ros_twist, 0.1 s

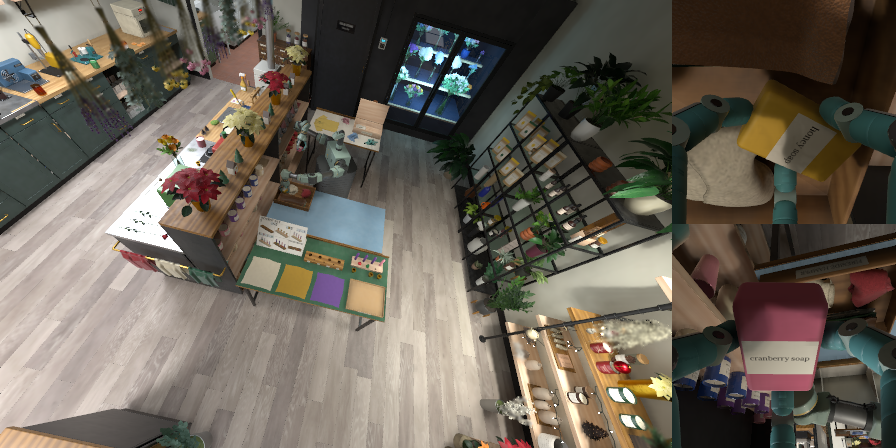R 410 -119 364, 32 32 -89, -30 93 22, 53, tips 0 -37 146, 29 15 146, -29 16 146. L 618 153 71, 0 0 -100, 100 4 0, 53, tips 0 36 146, 29 -16 146, -30 -16 146. Base. Camera 946 1730 1896, -32 -47 -82, -93 33 18

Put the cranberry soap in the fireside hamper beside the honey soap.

right_twist: {linear: {x: 0.000, y: 0.000, z: 0.000}, angular: {x: 0.00, y: 0.00, z: 0.00}}
right_gripper: {position: 0.038}
right_thumb: {thumb_x: 0.000, thumb_y: 0.000, thumb_z: 0.000}
right_index: {index_x: 0.000, index_y: 0.000, index_z: 0.000}
right_middle: {middle_x: 0.000, middle_y: 0.000, middle_z: 0.000}
left_twist: {linear: {x: 0.001, y: -0.001, z: -0.024}, angular: {x: 0.00, y: 0.00, z: 0.00}}
left_gripper: {position: 0.038}
left_thumb: {thumb_x: 0.000, thumb_y: 0.000, thumb_z: 0.000}
left_index: {index_x: 0.000, index_y: 0.000, index_z: 0.000}
left_middle: {middle_x: 0.000, middle_y: 0.000, middle_z: 0.000}
cmd_vel: {linear: {x: 0.000, y: 0.000}, angular: {z: 0.00}}
